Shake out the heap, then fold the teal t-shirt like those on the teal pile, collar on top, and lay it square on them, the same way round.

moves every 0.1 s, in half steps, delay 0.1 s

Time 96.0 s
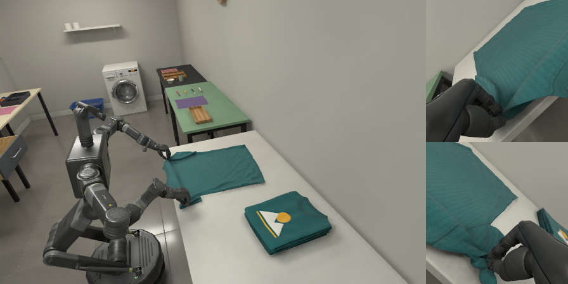C530 R443750515518598509587479545000t516538625i522551626m508549626r489542619l472549609e392689425 L398750628521598502403521491000t515459625i522449626m504451626r488453622l472451609e304694675

R489504498 L488504496
hold
hold
hold
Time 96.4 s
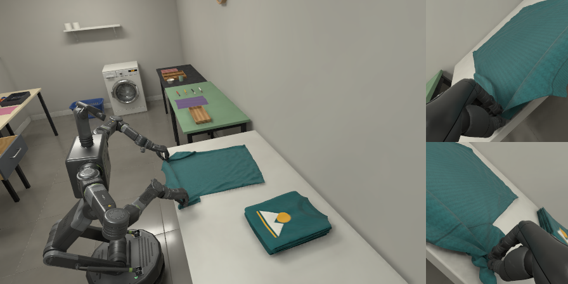C530 R441750515518598510587479545000t516538625i522551626m508549626r489542619l472549609e391689424 L396751627521598502403521491000t515459625i522449626m504451626r488453622l472451609e302694674

hold
Lt505462479i497522489m501511494r500498500l500499500
Lt503479490i499507497m500500497r499492500l499493501
Lt501505498i499489500m501490498r499482501l497482501
Lt500519500i499486499m500476502r499479501l499481500
Lt500523500i499481498m501479500r501486500
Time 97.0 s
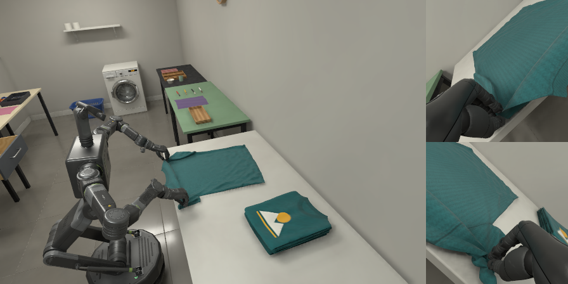C530 R441750515518598509587479545000t516538625i522551626m508549626r489542619l472549609e391689424 L395751627521598502403521491000t515458624i522446626m503447625r487446622l471444610e302694674

L500498500r501491499l501492499
Lt500506500i500493500m501497499r501495499l502494500
Lm500501500
Lt500498501i500501501l501498500
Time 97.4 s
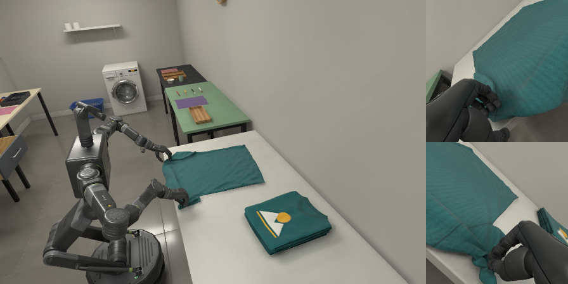C530 R441750515518598509587479545000t516538625i522551626m508549626r489542619l472549609e391689424 L395751627520598502403521491037t515479624i521428625m504427625r488430622l471428609e302694674

hold
Lt500499500
hold
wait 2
L497488499
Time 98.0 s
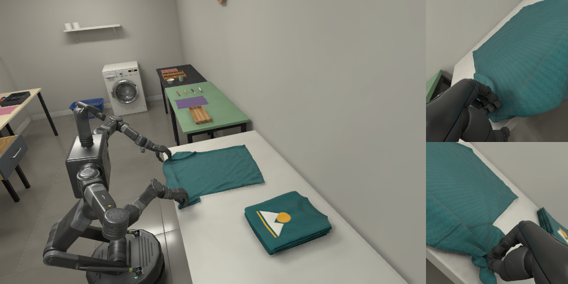C530 R441750515518598509587479545000t516538625i522551626m508549626r489542619l472549609e391689424 L395751627521598502403521491034t515478624i521429626m504429625r488428622l472426609e302694674

L496476500
L495458503
L496450505
L498444511500504500500
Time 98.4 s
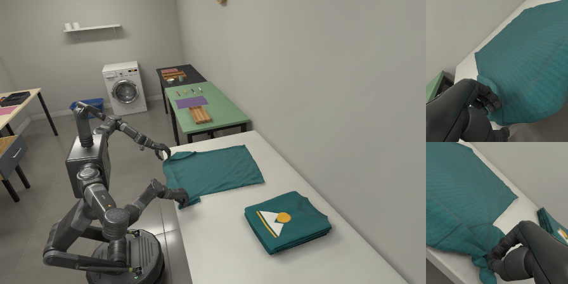C530 R441750515518598509587479545000t516538625i522551626m508549626r489542619l472549609e391689424 L395746628521598502403521491034t515478624i521429626m504429625r488428622l472426609e301692675

L500446514499510503500
L504450521500516504500
L507452526500518504500
L512456533500520504500
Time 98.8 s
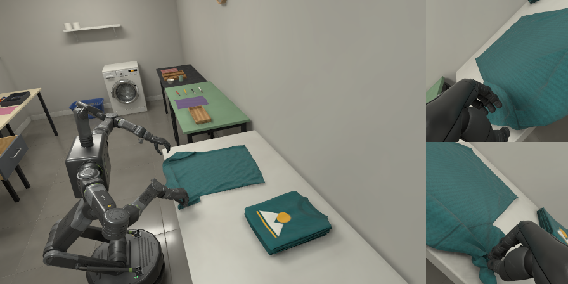C530 R441750515518598509587479545000t516538625i522551626m508549626r489542619l472549609e391689424 L395735631519598501402519498034t515478624i521429626m504429625r488428622l472426609e297688675

L514460536500518504500
L517464541499518503500
L518468543499516503500
L519472545499516503500
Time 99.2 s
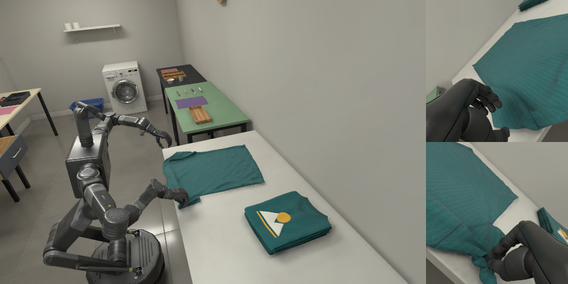C530 R441750515518598509587479545000t516538625i522551626m508549626r489542619l472549609e391689424 L398728639516599498402516511034t515478624i521429626m504429625r488428622l472426609e295685675

L520476542500516504500
L517480537500512504500
L512486526501508502500
L506492513
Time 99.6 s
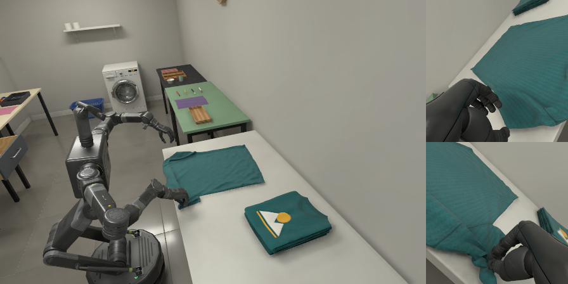C530 R441750515518598509587479545000t516538625i522551626m508549626r489542619l472549609e391689424 L401723647513599497403514520034t515478624i521429626m504429625r488428622l472426609e296685675

hold
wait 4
L499500498
hold
hold
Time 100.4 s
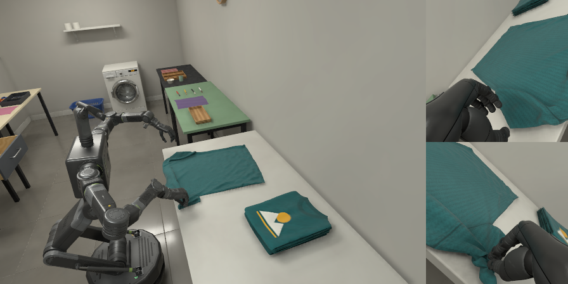C530 R441750515518598509587479545000t516538625i522551626m508549626r489542619l472549609e391689424 L402723648514599497403514521034t515478624i521429626m504429625r488428622l472426609e297685675

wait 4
L500498500500502500500
hold
hold
L501498497
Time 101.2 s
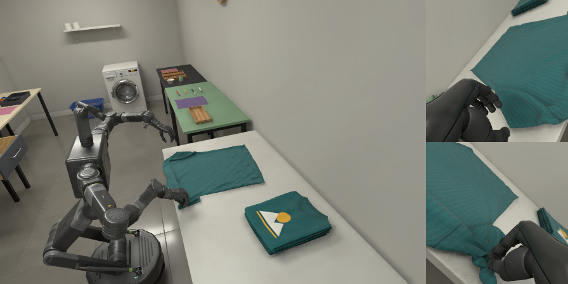C530 R441750515518598509587479545000t516538625i522551626m508549626r489542619l472549609e391689424 L402723648514599497403514522034t515478624i521429626m504429625r488428622l472426609e297685675

hold
hold
L499498498
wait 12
R499500498t504539479i497477489m497489494r500501501l500501500
R499496498t502523489i499490495m496499497r499509502l498507501
Rt500497498i500511500m497514500r499520503l499520501
Rt499482499i499521500m498520500r498532503l500523501
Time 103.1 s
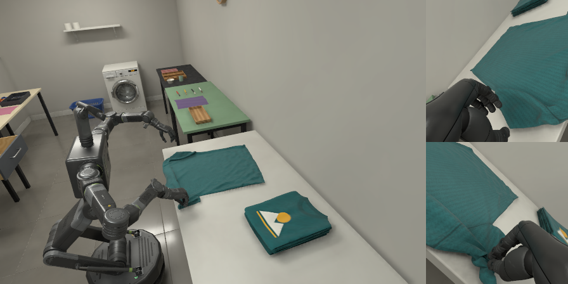C530 R441750515518598509587480545000t516538625i522551626m507549626r489545620l472550609e391689424 L402723648514599497403514522034t515478624i521429626m504429625r488428622l472426609e297685675

Rt500477500i499523499m499523500r500524501l501517500
Rt500479501r500512499l501508499
R500498500t500487500i500506500m499507500r500503499l501506499
Rt500492500
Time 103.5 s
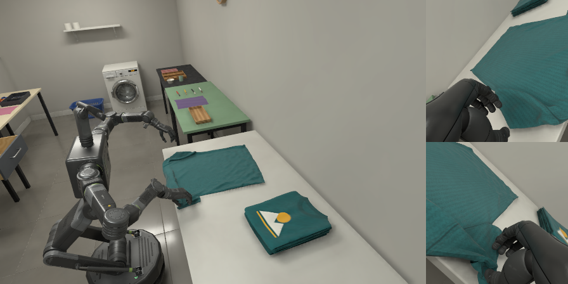C530 R441750515518598509587480545038t515520624i521574625m504573625r487574622l471573610e391689424 L402723648514599497403514522034t515478624i521429626m504429625r488428622l472426609e297685675

Rr500501500
Rt500498500
R499492498t499500500 L502498499t500505500i500495500m500495500r500496500l500495500
R501480497t499502500 L506498498r500495500
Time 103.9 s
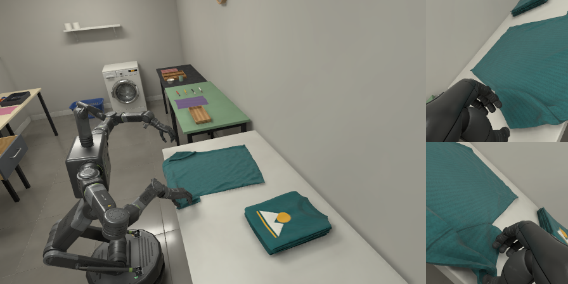C530 R441750515518598509587480545046t515514624i521574626m504575625r487575622l472577609e391689424 L402723648514599497403514522034t515478624i521429626m504429625r488428622l472426609e297685675

R502460496502498499500t500503500 L513496499500502500500
R505442497502496499500t500505501 L525492498500506500500e525500503
R509430499499492498500 L535492499500508500500e535496503
R514430500497488499500t500503500e497470495 L545492500503510498500e546500501
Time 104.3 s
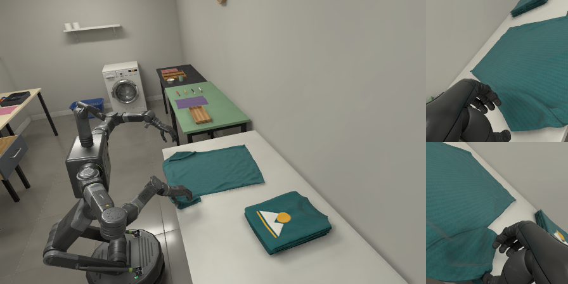C530 R442743514518598510586479546043t515516624i521574626m504575625r487575622l472577609e390687423 L405723648513599497404514523044t515482624i521424626m504424625r488423622l472421609e300685675

R523438502494482499500 L551494498505510497500
R532444506493476497500 L554492496507512496500
R543452511493470497500 L556494495508512497500
R553458516493470497500 L559494495509512496500
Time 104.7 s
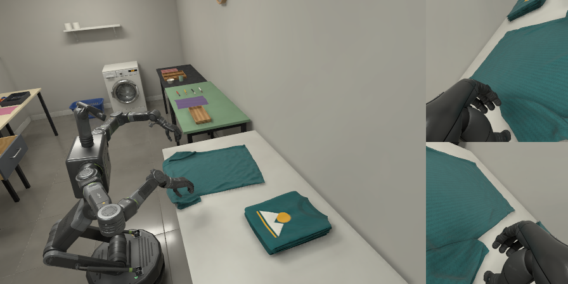C530 R446730515518598509580480557040t515519624i521574626m504575625r487575622l472577609e390682422 L415722648515599498406515530044t515482624i521424626m504424625r488423622l472421609e310686675

R561464520492470495500 L560494497509512496500
R565470523492472495500 L560494497508512495500
R566476522492474495500 L556496495507510496500
R561482520495478496500e533482536 L547498496507508496500
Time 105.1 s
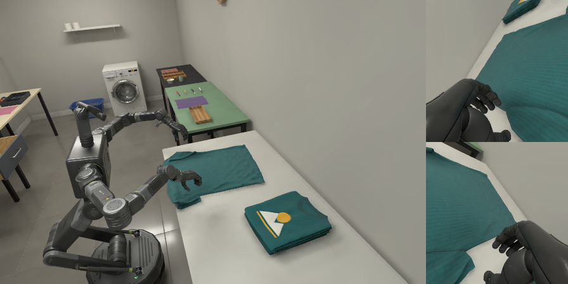C530 R458723519519598507566482573040t515519624i521574626m504575625r487575622l472577609e396678428 L427721647517599503409514539044t515482624i521424626m504424625r488423622l472421609e322687674

R543490515496484498500e526464533 L540496496505508497500
R522494508e510452520 L528496496505506497500
R504498500
L503494501
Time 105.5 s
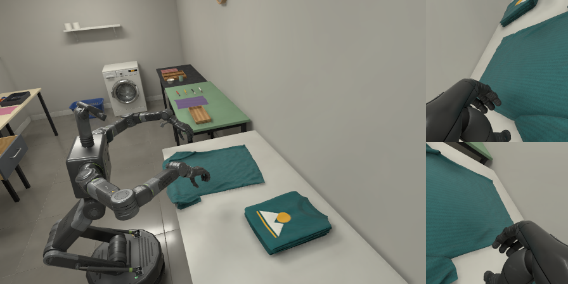C530 R467722522519598506557484580040t515519624i521574626m504575625r487575622l472577609e401672434 L436721647519598505412514545044t515482624i521424626m504424625r488423622l472421609e331688671

L497502499
hold
hold
hold
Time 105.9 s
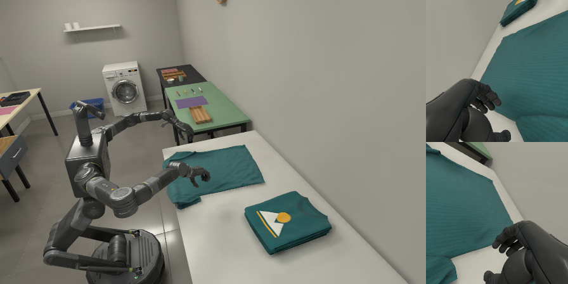C530 R467721522519598507557483580040t515519624i521574626m504575625r487575622l472577609e401671434 L436721647519598506412515545044t515482624i521424626m504424625r488423622l472421609e331687671

R497496499 L497496499
L497494499
R497496499
hold
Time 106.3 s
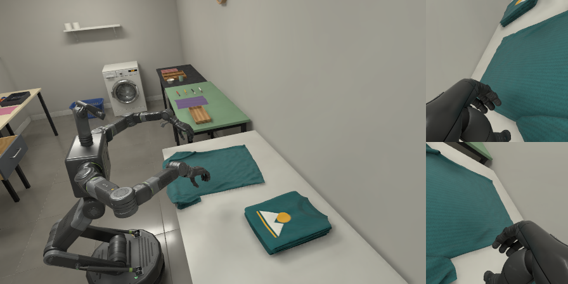C530 R467721522519598507557483580040t515519624i521574626m504575625r487575622l472577609e401671434 L436720647519598506412515545044t515482624i521424626m504424625r488423622l472421609e331687671

L497498499
hold
B501500500
B506500500
B516500500
B527501501
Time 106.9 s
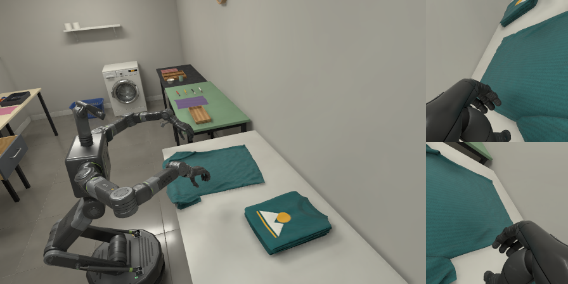C530 R467721522519598507557483580040t515519624i521574626m504575625r487575622l472577609e402671434 L437720647520598506412515545044t515482624i521424626m504424625r488423622l472421609e332687671

B538501501
B546501501
B553501501
B557501501
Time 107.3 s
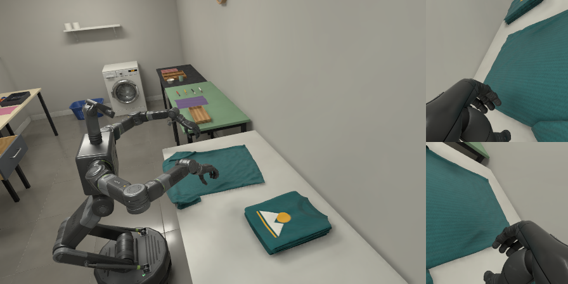C530 R481721527519598507557483580040t515519624i521574626m504575625r487575622l472577609e416671439 L450720652520598506412515545044t515482624i521424626m504424625r488423622l472421609e345687676

B559501501
B560501501
B559501501
B554501500
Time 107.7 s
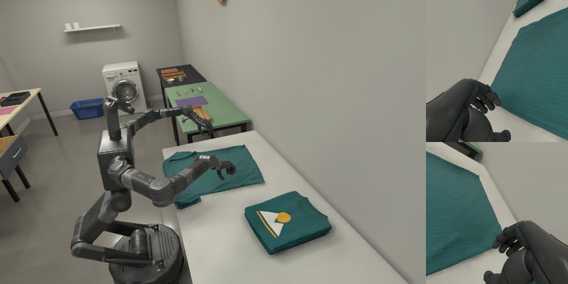C530 R506721535519598507557483581040t515519624i521574626m504575625r487575622l472577609e440671448 L474720660519598506412515544044t515482624i521424626m504424625r488423622l472421609e369687684

B549501500
B540501501
B532501501
B522501500
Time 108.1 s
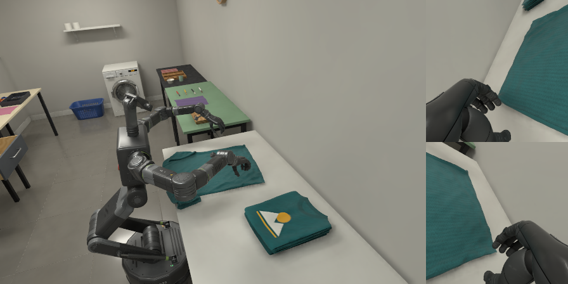C530 R526721543519598507557484581040t515519624i521574626m504575625r487575622l472577609e459671454 L494721667519598506412515544044t515482624i521424626m504424625r488423622l472421609e388687691

B511500500
hold
hold
hold
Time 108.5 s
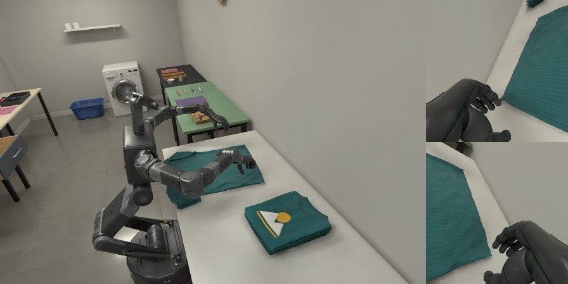C530 R531721545519598507557484581040t515519624i521574626m504575625r487575622l472577609e465671456 L499721669519598506412515544044t515482624i521424626m504424625r488423622l472421609e393687693

hold
hold
hold
hold
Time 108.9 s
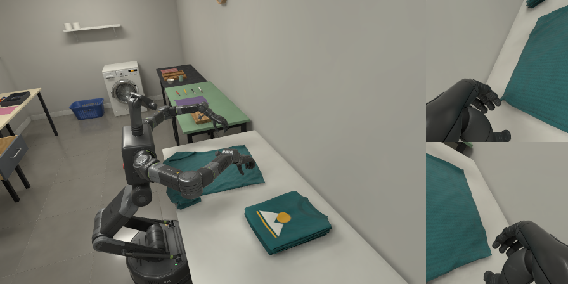C530 R531721544519598507557483581040t515519624i521574626m504575625r487575622l472577609e465671456 L499721669519598506411515544044t515482624i521424626m504424625r488423622l472421609e394687692

hold
L497496499
hold
hold
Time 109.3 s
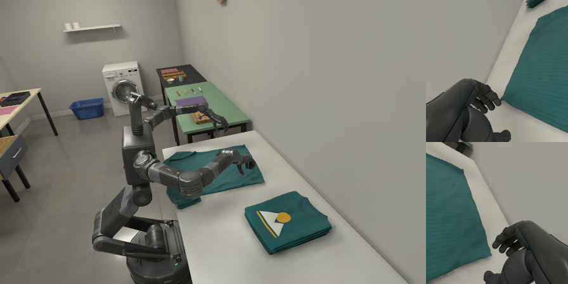C530 R531721544519598507557483581040t515519624i521574626m504575625r487575622l472577609e465671456 L499720669519598506412515544044t515482624i521424626m504424625r488423622l472421609e394687692

R498498501
R494496506505502504500
R491496513511506510500
R487494520519508514500
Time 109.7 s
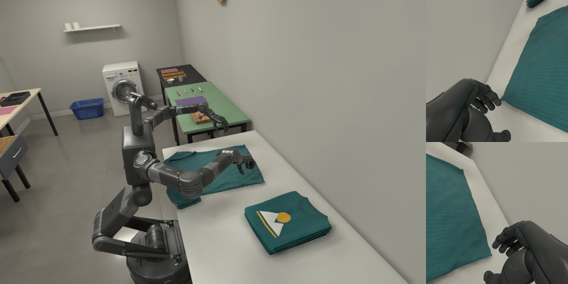C530 R531721545518598508557483580040t515519624i521574626m504575625r487575622l472577609e465671456 L499720669519598506412515544044t515482624i521424626m504424625r488423622l472421609e394687692

R483492530525512520500
R480488539532516527500
R477482546537518536500
R476476551544522543500
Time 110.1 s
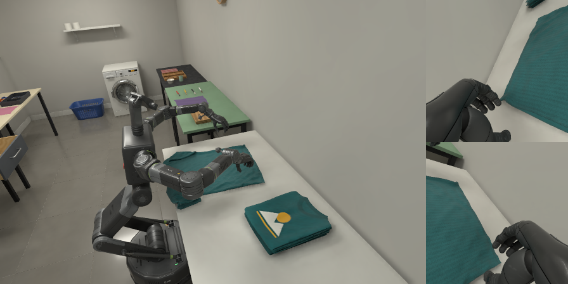C530 R527720551506597522566479572040t515519624i521574626m504575625r487575622l472577609e466672457 L499720669519598506412515544044t515482624i521424626m504424625r488423622l472421609e394687692

R476468556550526549500
R479460556556530557500
R484452556558532565500
R488444555564534573500
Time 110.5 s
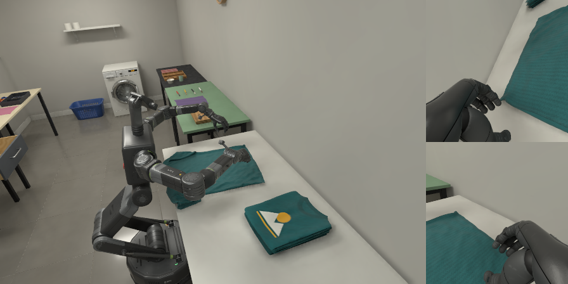C530 R522713563483582554583483553040t515519624i521574626m504575625r487575622l472577609e468675458 L499720669519598506412515544044t515482624i521424626m504424625r488423622l472421609e394687692

R496438550565536579500
R506434543569536589500
R520430535574538597500
R533434522576538603500
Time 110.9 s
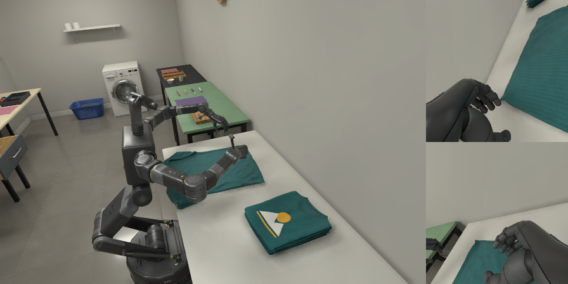C530 R521700575467534588594515529040t515519624i521574626m504575625r487575622l472577609e469680460 L499720669519598506412515544044t515482624i521424626m504424625r488423622l472421609e394687692

R546438509577538612500
R559450495577536617500
R570464483582536623500
R576488475583534625500
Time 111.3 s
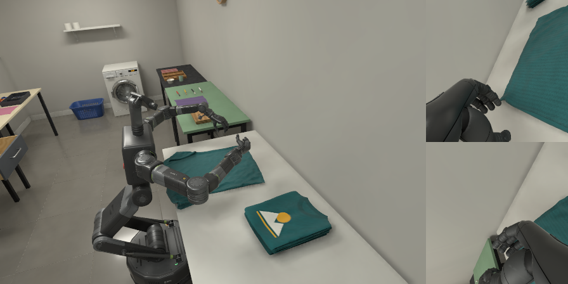C530 R531685578493466594569566529040t515519624i521574626m504575625r487575622l472577609e471685463 L499720669519598506412515544044t515482624i521424626m504424625r488423622l472421609e394687692

R575510469582532623500
R570530469579530623500
R563546469574528619500
R550558478569524610500
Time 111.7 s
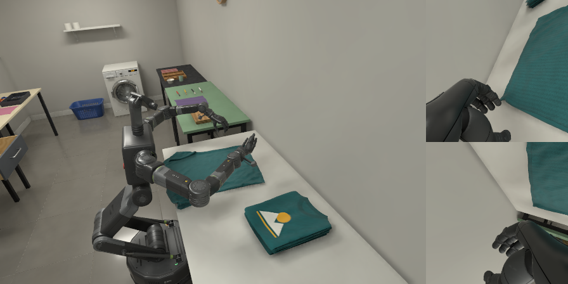C530 R549685571556442559513577563040t515519624i521574626m504575625r487575622l472577609e472692465 L499721669519598506412515544044t515482624i521424626m504424625r488423622l472421609e394687692

R536568486564522606500e507520519
R525570494557520599500
R514568500551518591500
R508562505544518583500e509510521
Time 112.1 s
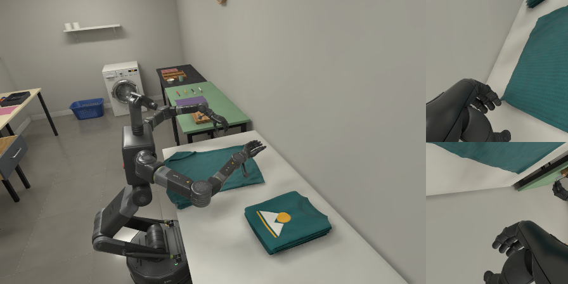C530 R559700567594481528481537591040t515519624i521574626m504575625r487575622l472577609e473695469 L499720669519598506412515544044t515482624i521424626m504424625r488423622l472421609e394687692

R502560503539518579500e510506520
R498552501533520574500e508498516
R497546495530522569500e509492513
R494536490526522566500e506492510
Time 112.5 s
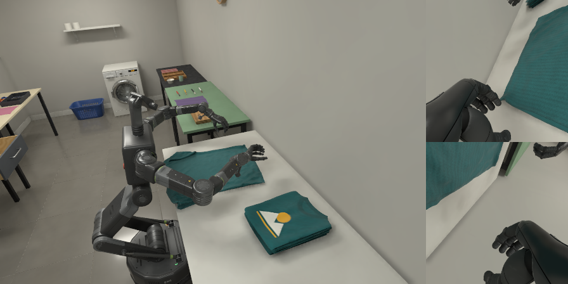C530 R560715567594529516483499599040t515519624i521574626m504575625r487575622l472577609e475696472 L499721669519598506412515544044t515482624i521424626m504424625r488423622l472421609e394687693

R490534480521522565500e504492507
R487524473514522562500e502490503
R484518468511520557500
R477512465508518557500
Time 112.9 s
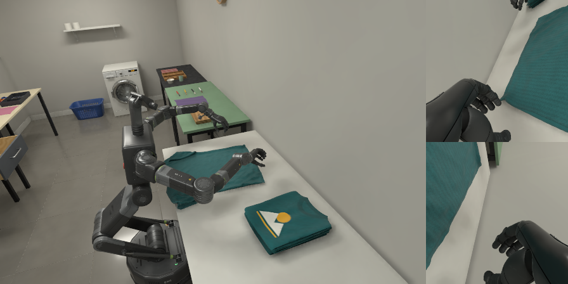C530 R558723564574566510503481598040t515519624i521574626m504575625r487575622l472577609e476694473 L499720669519598506412515544044t515482624i521424626m504424625r488423622l472421609e393686692

R475504464505514552500
R472498468503512546500
R470494472503508541500
R469492475503506534500
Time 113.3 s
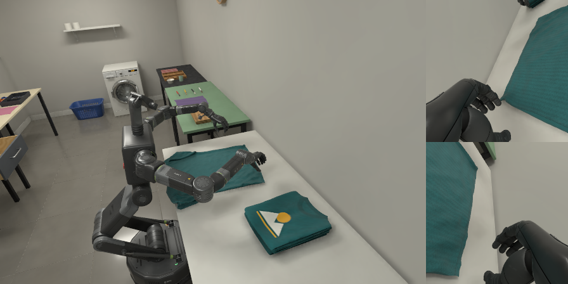C530 R553726557547588507521481596040t515519624i521574626m504575625r487575622l472577609e475692472 L499721669519598506412515544044t515482624i521424626m504424625r488423622l472421609e393686692

R473490477501504528500
R478490481501502523500
R482490487502500518500
R488494493502500511500
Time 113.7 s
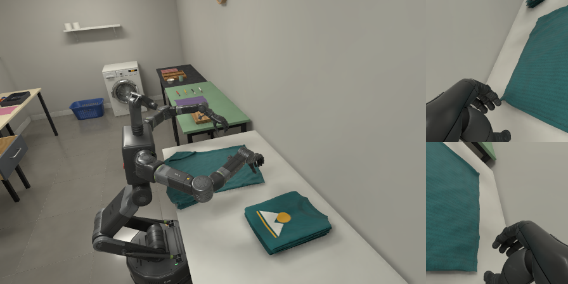C530 R547725553528596507527485595040t515519624i521574626m504575625r487575622l472577609e475690471 L499720669519598506412515544044t515482624i521424626m504424625r488423622l472421609e393686692

R492496495
hold
hold
hold
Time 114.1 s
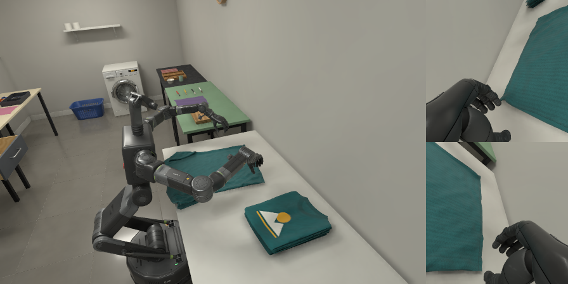C530 R545724552523597508528486595040t515519624i521574626m504575625r487575622l472577609e475690470 L499720669519598506412515544044t515482624i521424626m504424625r488423622l472421609e393686692

R498502501t500497500i500503500m500503500r500503500l500503500 L509504496500502500500t500501500i500499500m500499500r500499500l500499500
R497506502 L523510495502504499500
R497514502498500501500 L540520491502506499500
R497520502 L550526489503508501500
R498522504 L556530488503510501500
